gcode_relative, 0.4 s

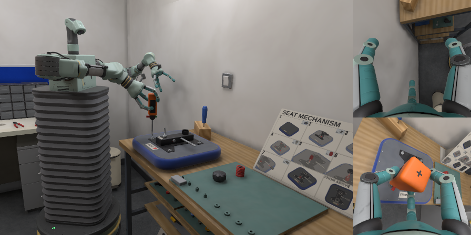R 565 -294 247, 73 25 -63, 39 -92 9, 44, tips 0 -38 146, 21 14 145, -24 10 145. L 536 305 266, 50 -31 -81, -50 -86 1, 142, tips 0 82 147, 71 -41 147, -71 -41 147. Base. Camera 768 -1505 479, -7 97 -24, 100 8 3

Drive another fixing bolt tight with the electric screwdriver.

T1 G91 G1 X0.3 Y0.1 Z-4.0 A0.0 B0.0 C0.0 S29.7
T1 M100 (index) 1.1 0.0 1.0
T1 M100 (middle) 1.0 0.0 0.0
